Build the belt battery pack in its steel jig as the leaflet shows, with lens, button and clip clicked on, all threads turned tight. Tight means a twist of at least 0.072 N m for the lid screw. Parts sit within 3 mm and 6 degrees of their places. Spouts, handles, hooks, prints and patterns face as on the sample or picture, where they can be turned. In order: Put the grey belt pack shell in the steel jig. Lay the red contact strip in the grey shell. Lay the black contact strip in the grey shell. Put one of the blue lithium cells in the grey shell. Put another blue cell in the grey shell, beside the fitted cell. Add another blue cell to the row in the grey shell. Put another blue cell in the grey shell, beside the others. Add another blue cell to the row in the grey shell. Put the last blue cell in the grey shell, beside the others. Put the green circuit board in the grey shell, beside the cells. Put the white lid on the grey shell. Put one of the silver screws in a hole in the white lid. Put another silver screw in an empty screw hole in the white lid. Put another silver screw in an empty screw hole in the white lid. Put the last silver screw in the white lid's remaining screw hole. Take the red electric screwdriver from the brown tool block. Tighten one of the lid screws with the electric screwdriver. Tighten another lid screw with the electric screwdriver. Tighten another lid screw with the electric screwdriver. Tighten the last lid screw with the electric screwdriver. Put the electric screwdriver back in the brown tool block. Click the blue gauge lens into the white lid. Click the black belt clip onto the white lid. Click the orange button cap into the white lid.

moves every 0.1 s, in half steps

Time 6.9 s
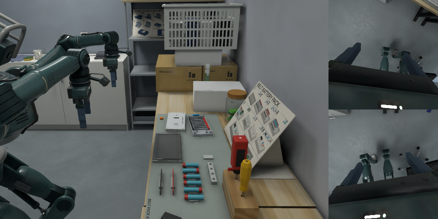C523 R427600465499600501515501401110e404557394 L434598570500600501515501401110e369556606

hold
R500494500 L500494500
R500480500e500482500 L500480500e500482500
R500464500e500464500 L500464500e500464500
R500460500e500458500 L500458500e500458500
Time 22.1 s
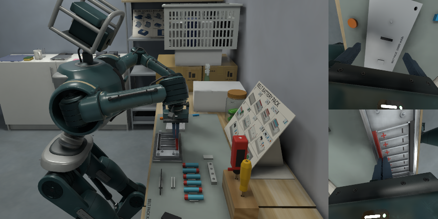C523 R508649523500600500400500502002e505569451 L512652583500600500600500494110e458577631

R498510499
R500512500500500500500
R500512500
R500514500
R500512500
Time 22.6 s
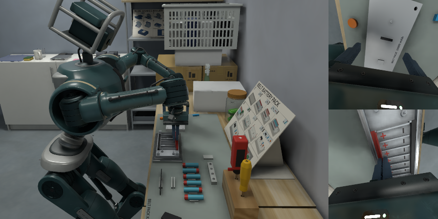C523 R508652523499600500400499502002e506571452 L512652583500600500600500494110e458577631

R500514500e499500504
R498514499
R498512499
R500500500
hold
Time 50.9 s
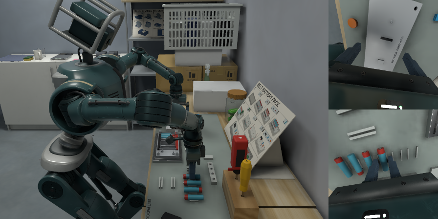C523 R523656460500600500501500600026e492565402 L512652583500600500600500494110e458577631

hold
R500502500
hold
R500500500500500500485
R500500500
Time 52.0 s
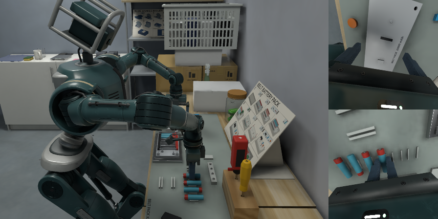C523 R522656460500600500501500600017e492566401 L512652583500600500600500494110e458576631

R499458504498484499500
R497448510496464499500
R490450527493438500500
R484460547493416500500
R480476559492406497500e520482544
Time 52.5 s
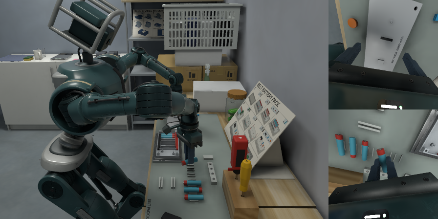C523 R520645467502600496457504590017e493560404 L512652583500600500600500494110e458576631

R480492567493404495500e525488552
R480498569495404494500e523494551
R479500568496406495500e521498547
R477500570497406493500e519502543
R477500574500404493500e517504542
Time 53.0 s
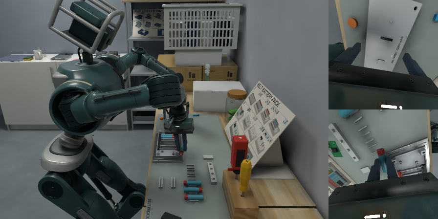C523 R513644487513599499402513512017e499559418 L512652583500600500600500494110e458576631

R477500574500404493500e514502542
R478500573503406492500e512504538
R478500573505406493500
R475500573505404493500
R474500575505404493500
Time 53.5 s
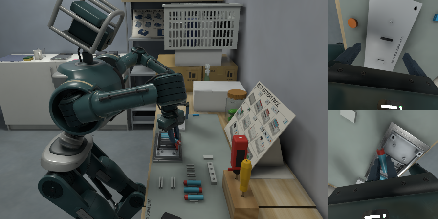C523 R507644506514598514425520437017e502561428 L512652583500600500600500494110e458576631

R472500574505404496500
R471502572507404497500
R473506566508412499500
R480516549506440499500
R488522531503470500500
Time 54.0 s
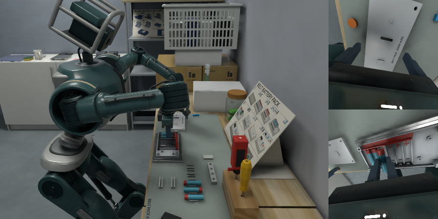C523 R500646525500596527495527404017e506569437 L512652583500600500600500494110e458576631

R494516515500488500500
R498506503500496500500
hold
hold
R503506500500502497500e499494504
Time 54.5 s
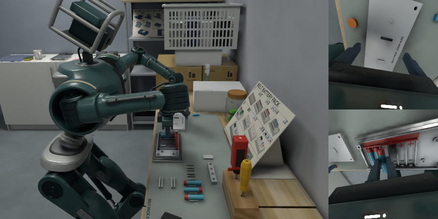C523 R499648526499596527498527404017e506571439 L512652583500600500600500494110e458576631

R503512500501502496500e499496504
R503516500e500502503
R500516500
R500516500
R501516498
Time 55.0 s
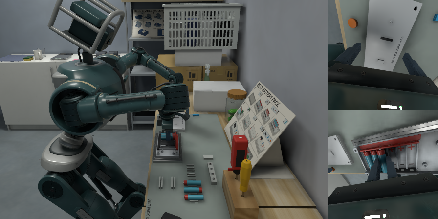C523 R500652526501596527498527404017e506571440 L512652583500600500600500494110e458576631

hold
R500504500
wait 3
R500502500
R500502500500500500510
R500500500500500500505
hold
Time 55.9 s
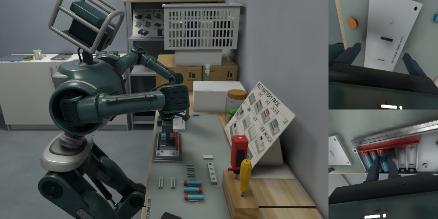C523 R500652526501596527498527404022e506572440 L512652583500600500600500494110e458576631

hold
hold
hold
hold
hold
R500490500
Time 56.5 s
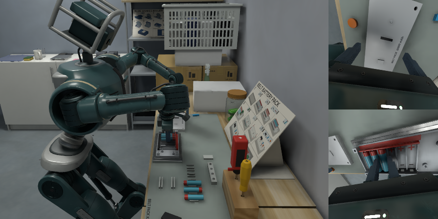C523 R500652526501596527498527404022e506572440 L512652583500600500600500494110e458576631

R501478496
R507470476497500500500
R516470450494500501504
R523480423493500500500
R527492406490500500500
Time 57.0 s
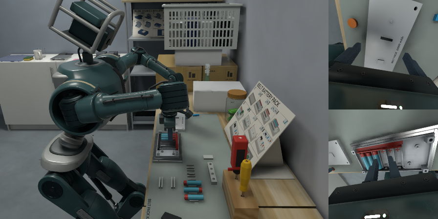C523 R502646518501597525498525403026e504567431 L512652583500600500600500494110e458576631

R530498399490500500500
R529502400489500502500
R527502399489500502500e471488430
R530500399489500502500
R530500399489500502500
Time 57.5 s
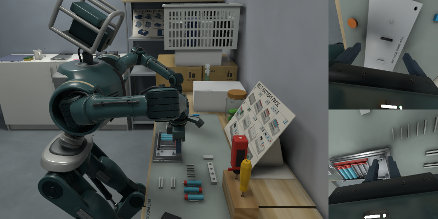C523 R511646487500599515498515401026e497565409 L512652583500600500600500494110e458577631

R530500399488500499500
R529500400488500499500
R529502400489500502500
R529508400489500502500e465500456
R526516408490500500500
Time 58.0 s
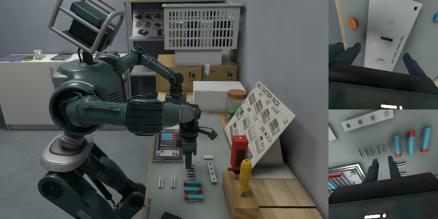C523 R520646459500600505498505400026e487566394 L512652583500600500600500494110e458577631

R518526439493498500500
R509534474494500501500
R502524494
R500508500498500499500
hold
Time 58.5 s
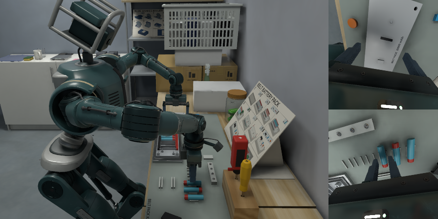C523 R522652451499600501499501400026e485569391 L512652583500600500600500494110e458576631

hold
R502506501
R500514500
R500518500498500499500
R500518500
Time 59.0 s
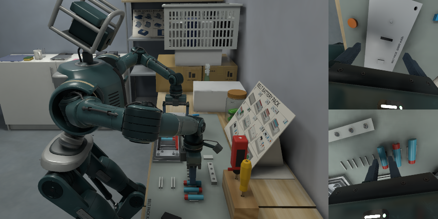C523 R522655451500600500499500400026e486570392 L512652583500600500600500494110e458576631

R500518500
R500514500
R500508500
hold
hold
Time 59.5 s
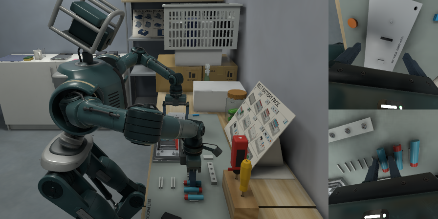C523 R522658451500600500499500400026e486571392 L512652583500600500600500494110e458576631

R500500500500500500485
hold
hold
hold
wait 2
R500488500
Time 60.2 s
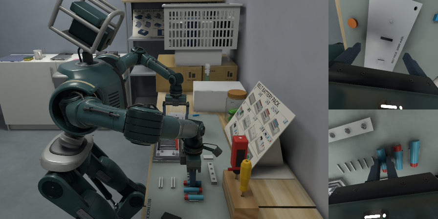C523 R522658451500600500499500400017e486571392 L512652583500600500600500494110e458576631

R499474502500504500500
R499456504500518500500
R497446510497536500500e497466505
R489452529494562501500e511462525
R481462551492584501500e526468543
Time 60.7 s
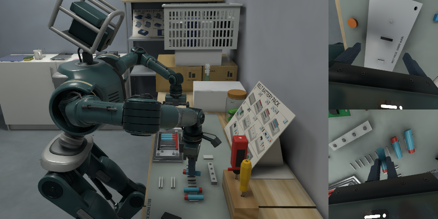C523 R521647454500600498471498404017e486564394 L512652583500600500600500494110e458577631

R475478566492594504500e535476554
R473492572495598504500e538484561
R475498573495598504500e535488562
R474500575497598505500e530492558
R472500574498596506500e525496555
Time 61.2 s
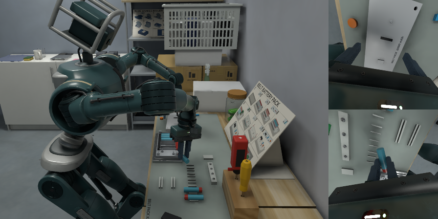C523 R515644471492600495411490456017e496560410 L512652583500600500600500494110e458576631

R471500575500596507500e520494551
R473500576501596508500e516492546
R474500578503596507500e512490543
R476500579505596506500e509488543
R477500577505596506500
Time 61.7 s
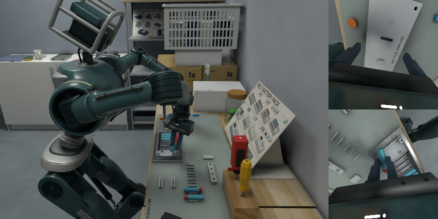C523 R507644493484598506412483543017e500557423 L512652583500600500600500494110e458577631

R477498577507596505500
R478498580507596505500
R480500579509596504500
R483504572509590501500e484448577
R486514551506562502500e485460573
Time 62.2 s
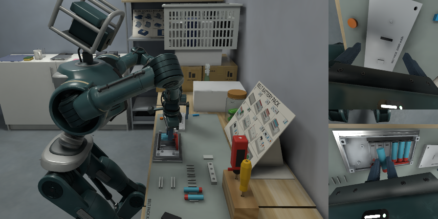C523 R501644514493597524480475595017e499548440 L512652583500600500600500494110e458576631

R490522532504532501500e492484553
R497516515503512500500e499500526
R500504503500504500500
hold
hold
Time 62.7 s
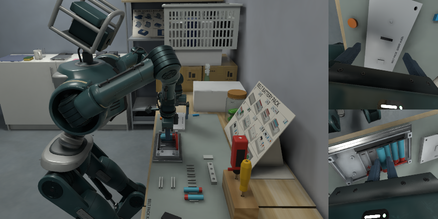C523 R499647520499596527502473596017e498546447 L512652583500600500600500494110e458576631

R500506500
R500512500
R500516500
R500516500
R500516500
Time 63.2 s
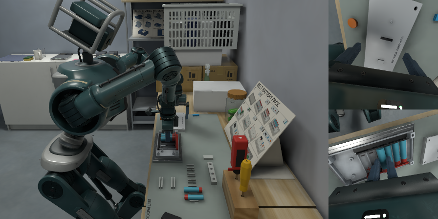C523 R499650520498596527502473596017e499547449 L512652583500600500600500494110e458576631

R500516500
hold
R500502500
hold
hold
R500500500500500500510
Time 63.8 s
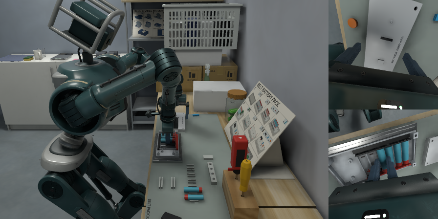C523 R499653520498596527502473596017e499548450 L512652583500600500600500494110e458576631

R500500500500500500505
hold
hold
hold
hold
R500488500
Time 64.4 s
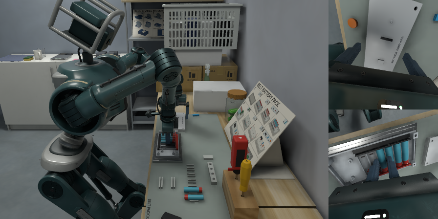C523 R499652520498596527502473596022e499548450 L512652583500600500600500494110e458576631

R502476494
R508470471498500499500
R515470444496500499504
R523480419492500501500
R529494400490500500500
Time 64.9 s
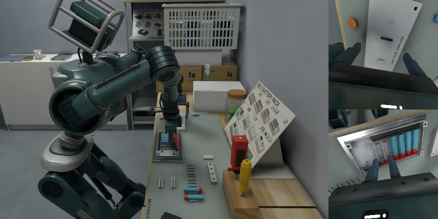C523 R504646506499597523502477597026e497544437 L512652583500600500600500494110e458576631

R529502393490500500500
R528500395490500500500e484510412
R531500394488500499500e483532400
R530502396487500501500e482552397
R530502396489500502500e474558398
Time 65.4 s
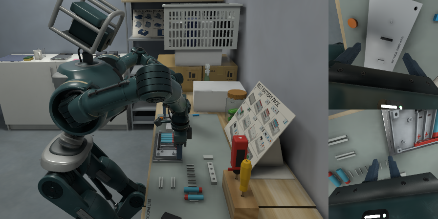C523 R512646477499599513502487599026e492551411 L512652583500600500600500494110e458577631

R531502394490500500500e466550410
R529502393488500499500e461544421
R530500396488500499500e459534434
R530506396488500499500e460536442
R527516404490500500500e467530457
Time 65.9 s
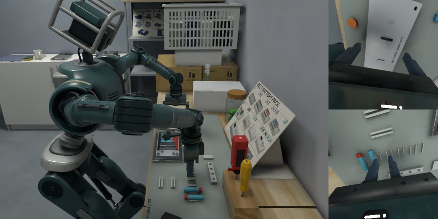C523 R520646450499600504501496600026e481563389 L512652583500600500600500494110e458576631

R518528437493500500500e485522480
R508536471e501524496
R502522494e504518501
R500508500498500499500e501510498
Re502502501
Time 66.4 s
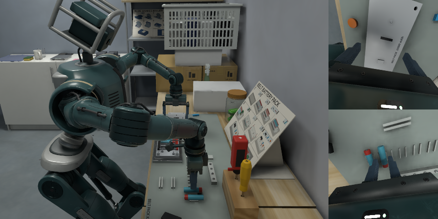C523 R522652441500600501501499600026e479568386 L512652583500600500600500494110e458576631

hold
hold
R500506500
R500514500
R500518500498500499500
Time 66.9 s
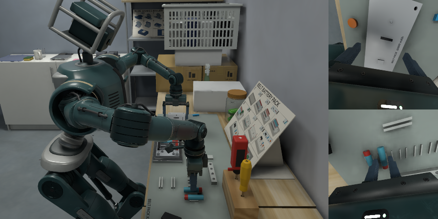C523 R522654441500600500501500600026e480569386 L512652583500600500600500494110e458577631

R503518500
R502516501
R500514500
hold
R500502500
